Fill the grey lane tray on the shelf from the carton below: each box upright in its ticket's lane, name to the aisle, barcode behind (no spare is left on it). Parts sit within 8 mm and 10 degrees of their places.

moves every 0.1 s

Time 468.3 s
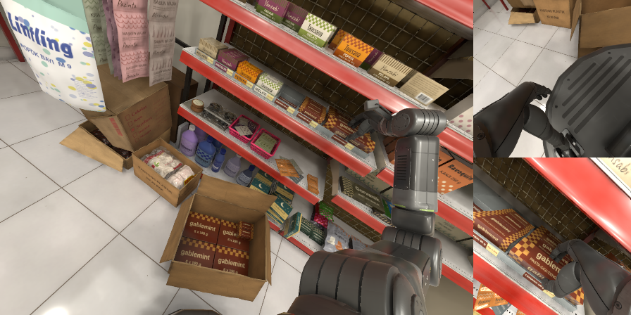C544 R631564373509595530535469589039t515521624i523576625m506574625r490543556l478542551e628572274 L484690193534593484544469415096t515512623i521394624m504394625r487393622l472396602e503603115 E452529

Rt500499500i500501500m500501500
Rt500499500i500501500
Rt500499500i500501500m500502500
Rt500499500i500502500
R499499499t500495500i500505500m500505500r500500501l500500501
Rt500494500i500506500m500506500r500499504l500500503
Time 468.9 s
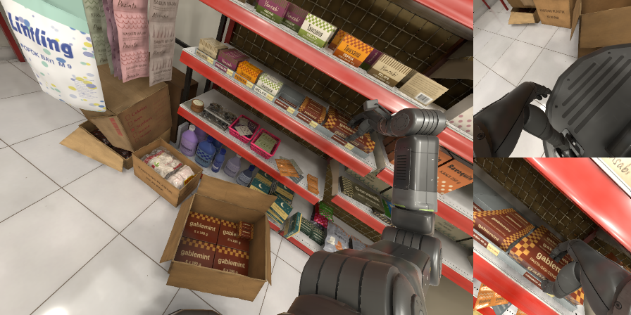C544 R631564373509595529534469589047t515516624i523579625m506578625r490543556l478542551e628571274 L484690193534593484544469415096t515512623i521394624m504394625r487393622l472396602e503603115 E452529

R498497498t500496500i501506500m500506500r500497505l500499503
R498495498503500499500t500499500i501506500r500498506l501498505
R499493498506500497500t500499500i501507500m500504501l500499503e502501492
R499493498507500497500m500500501l500500503e502503490
R498493497506500498500i500499500m500498500r500500502l500500502e501505492
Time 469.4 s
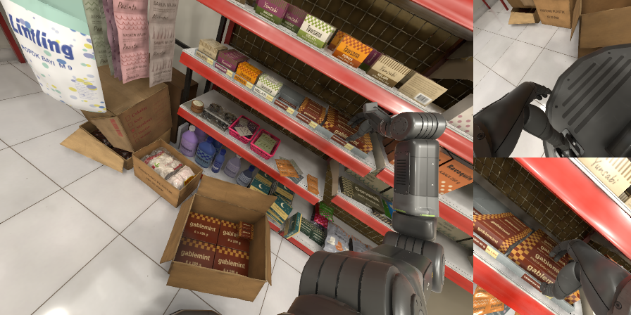C544 R631562373512592536533462586057t515513624i524587625m506583626r490540563l478540557e628573272 L484690193534593484544469416096t515512623i521394624m504394625r487393622l472396602e503603115 E452529

R495494493504500499500i500495500r500500502
R491494488502500499500i500494500r500500502
R486493481m500499500r500500502l500500501
R482493477i500498500
R485494481
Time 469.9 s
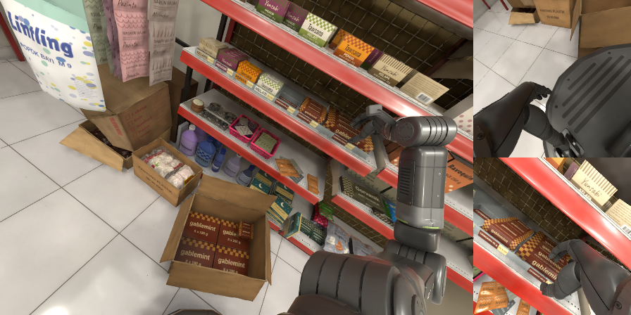C544 R625558364513591539533459585053t515513624i524581625m506581625r490540566l478540559e629575267 L484689193534593484544469415096t515512623i521394624m504394625r487393622l472396602e503603115 E452529

R490495488l501499501
R495497494
hold
hold
hold
R496500494
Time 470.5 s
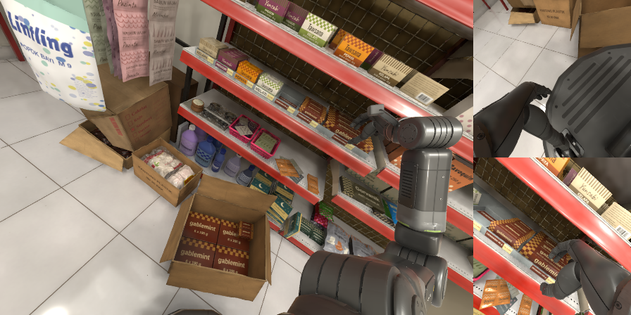C544 R624558362513591539533459585053t515513624i524581625m506581625r490540566l479539560e629575266 L484689193534593484544469415096t515512623i521394624m504394625r487393622l472396602e503603115 E452529

R492503488499499499500
R487512481498496499500
R482524476496494499500
R480540474494492499500e497520466
R479552475494490499500e494522459
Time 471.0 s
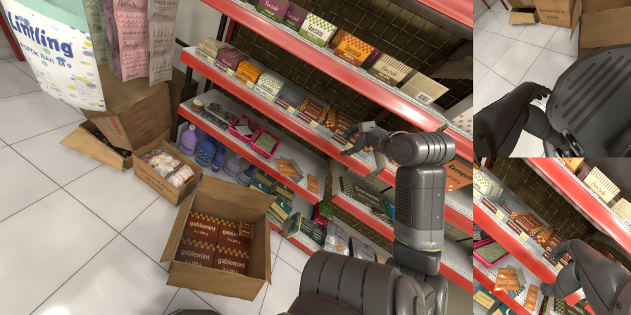C544 R618565353512592536527462588053t515513624i524581625m506581625r490540566l479539560e628581257 L484689193534593484544469415096t515512623i521394624m504394625r487393622l472396602e503603115 E452529

R480560478493489499500
R481563481493488498500
R482564485493488498500
R483564486493489498500
R484564487493490497500
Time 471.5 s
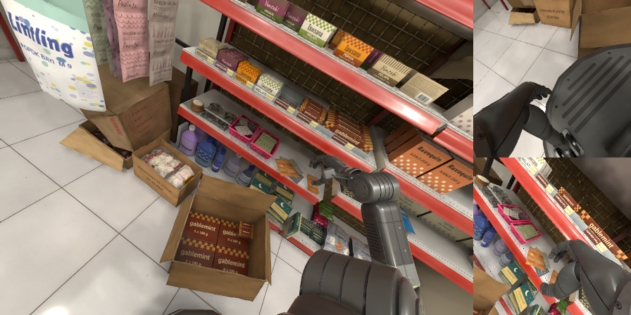C544 R607601343509596526506474596053t515513624i524581625m506581625r490540566l479539560e622592238 L484689193534593484544470415096t515512623i521394624m504394625r487393622l472396602e503603115 E452529

R485564488493489497500
R485565488493489496500
R485565488492490495500
R484564488492490495500
R484565487491490494500
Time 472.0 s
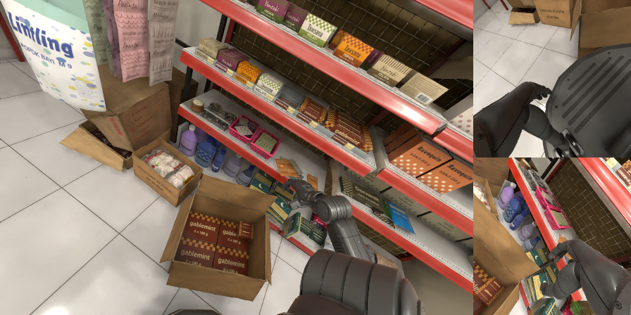C544 R600635336513598515486487598053t515513624i524581625m506581625r490540566l479539560e616598230 L484689193534593484544469415096t515512623i521394624m504394625r487393622l472396602e503603115 E452529

R483564487491490493500
R482564487491490492500
R482565486491490492500
R482565486490490492500
R482564487490490492500
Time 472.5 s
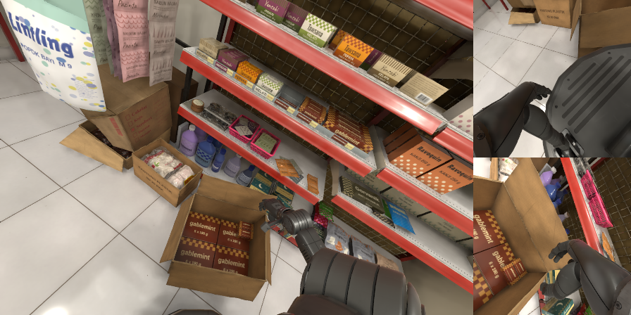C544 R591669328525597501468507595053t515513624i524581625m506581625r490540566l479539560e611606232 L484689193534593484544469415096t515512623i521394624m504394625r487393622l472396602e503603115 E452529

R482565487490490491500
R483564489491491492500
R485563490491491492500
R489556492493493494500
R493546495495495496500
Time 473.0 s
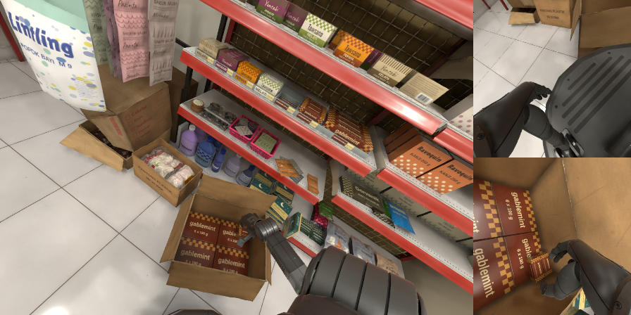C544 R584703322539592491456527586053t515513624i524581625m506581625r490540566l479539560e602616242 L484689193534593484544469415096t515512623i521394624m504394625r487393622l472396602e503603115 E452529

R496532497497496498500
R498520499498498499500
R499509499
R499502500500500500500
hold
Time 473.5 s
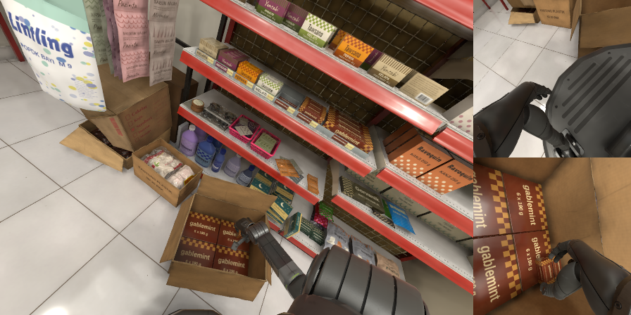C544 R583713322541590489454531583053t515513624i524581625m506581625r490540566l479539560e598620246 L484689193534593484544469415096t515512623i521394624m504394625r487393622l472396602e503603115 E452529

hold
hold
R500502500
R500507500
R500514499
R500520499
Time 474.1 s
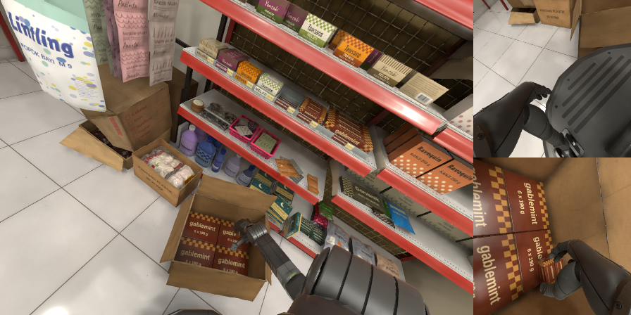C544 R583717322541590489454531583053t515513624i524581625m506581625r490540566l479539560e597621247 L484690193534593484544469415096t515512623i521394624m504394625r487393622l472396602e503603115 E452529

R499522499
R499520499
R500520500
R500520500
R500519500
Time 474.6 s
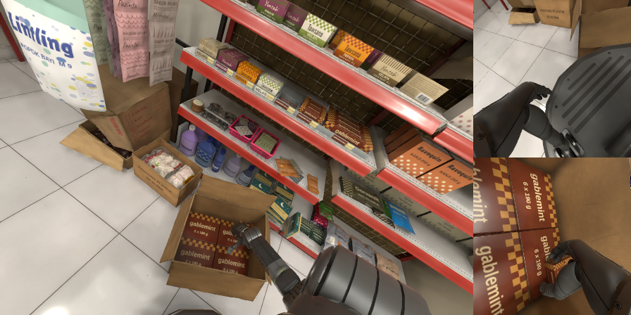C544 R583729321541590489454531583053t515513624i524581625m506581625r490540566l479539560e591624252 L484689193534593484544469415096t515512623i521394624m504394625r487393622l472396602e503603115 E452529

R501515500
R508508499
R514502497
R511499493
R505499488
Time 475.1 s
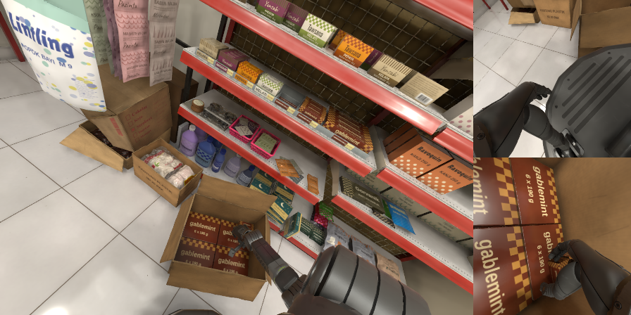C544 R586732320541591490453530583055t515513624i524581625m507585625r490540566l479539560e591624254 L484690193534593484544469415096t515512623i521394624m504394625r487393622l472396602e503603115 E452529

R502500484m499496500
R502500483m499494500
R504500484m498493500
R504499485
R499500487m498492499
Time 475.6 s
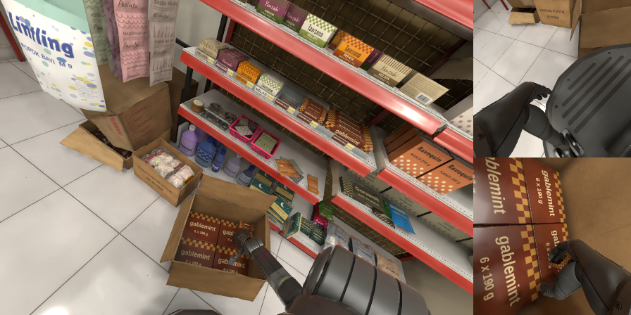C544 R586732312541591490453531583054t515513624i524581625m507583626r490540566l479539560e592624247 L484690193534593484544469415096t515512623i521394624m504394625r487393622l472396602e503603115 E452529

R494498492m498492499
R494491497m498494499
R496484499m500499500e502498488
R500480499m501503500e505495488
R500480500m501504500
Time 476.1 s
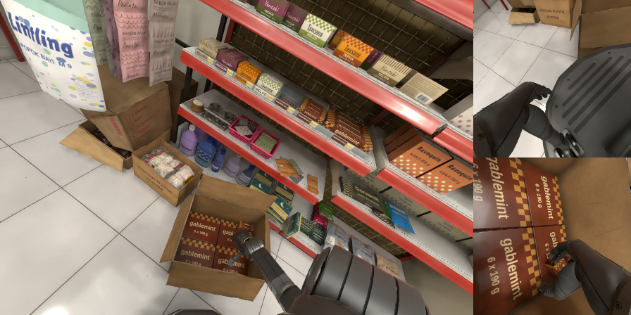C544 R584727311541590489454531583051t515513624i524581625m506577625r490540566l479539560e592623241 L484690193534593484544469415096t515512623i521394624m504394625r487393622l472396602e503603115 E452529

R501484502503501501500
R502488506507502503500
R504489510510503504500
R506488514513505505500
R506489515515506506500
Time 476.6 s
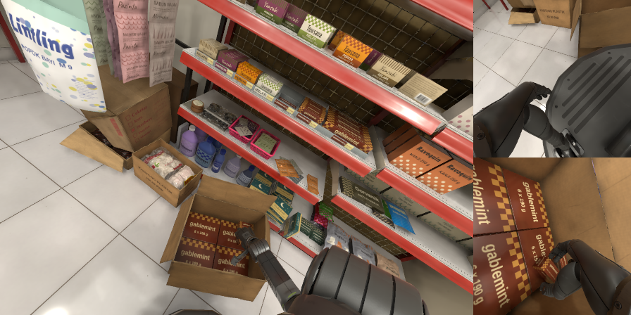C544 R586720317535594502457514589053t515513624i524581625m506580625r490540566l479539560e593622236 L484690193534593484544469415096t515512623i521394624m504394625r487393622l472396602e503603115 E452529

R506491514515506506500
R507493514513506505500
R507494513512506504500
R505498509509505502500
R502501505506503501500
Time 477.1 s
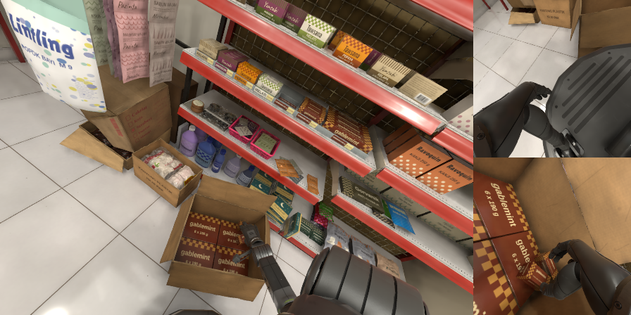C544 R588718323529594518466493594053t515513624i524581625m506580625r490540566l479539560e588624233 L484690193534593484544469415096t515512623i521394624m504394625r487393622l472396602e503603115 E452529

hold
hold
hold
R500505500499500501500
R500511500
R500518500498499501500
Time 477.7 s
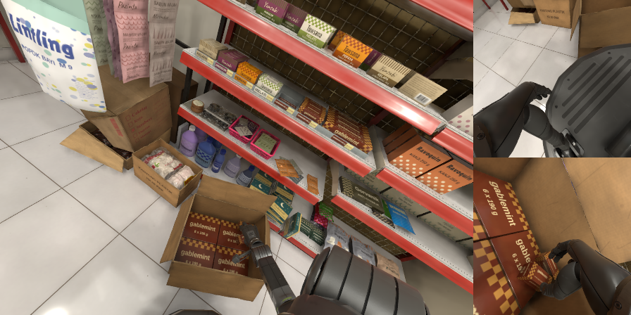C544 R589720324528594518466492594053t515513624i524581625m506580625r490540566l479539560e587625235 L484690193534593484544469415096t515512623i521394624m504394625r487393622l472396602e503603115 E452529

R500522499497498500500
R501522500
R500520500
R499516500
R499512500
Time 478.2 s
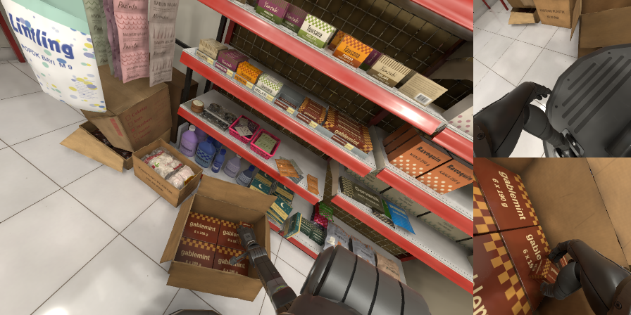C544 R589731323527595516465494593053t515513624i524581625m506580625r490540566l479539560e585627244 L484690193534593484544469415096t515512623i521394624m504394625r487393622l472396602e503603115 E452529

R500507500
R500503500
hold
R500500500
Rt500503500i500497500m500498500
